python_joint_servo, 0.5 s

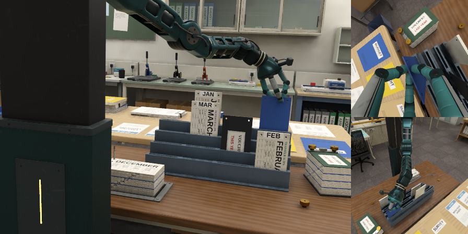R joints 39 56 35 -46 -37 -138, 567 -516 290, 7 -45 -89, -47 77 -43, 10, tips 0 -13 152, 12 7 153, -11 6 153. Torso joints 783. Base. Camera -815 -430 461, 96 21 -19, 23 -97 4
arm.servo_j([0.682, 0.979, 0.607, -0.803, -0.644, -2.410])
arm.gripper.move(0.010)
arm.move_thumb(0.000, -0.013, 0.152)
arm.move_index(0.012, 0.007, 0.153)
arm.move_middle(-0.011, 0.006, 0.153)
torso.move(0.783)
base.move(0.000, 0.000, 0.000)

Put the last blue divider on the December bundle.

arm.servo_j([0.682, 0.980, 0.604, -0.805, -0.643, -2.408])
arm.gripper.move(0.002)
arm.move_thumb(0.000, -0.006, 0.152)
arm.move_index(0.010, 0.006, 0.153)
arm.move_middle(-0.009, 0.005, 0.152)
